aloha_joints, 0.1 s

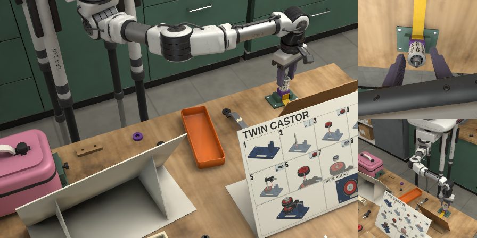R joints -11 101 -94 71 102 -89 71, 665 454 95, -1 0 -100, 19 -98 0, 44. Torso joints 587. Base. Camera 1541 -425 1055, -64 34 -69, 50 86 -3
[-0.193, 1.767, -1.648, 1.240, 1.789, -1.561, 1.237, 0.40, 0.587, 0.000, 0.000, 0.000]

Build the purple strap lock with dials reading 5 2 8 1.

[-0.192, 1.782, -1.631, 1.235, 1.797, -1.583, 1.234, 0.40, 0.587, 0.000, 0.000, 0.000]
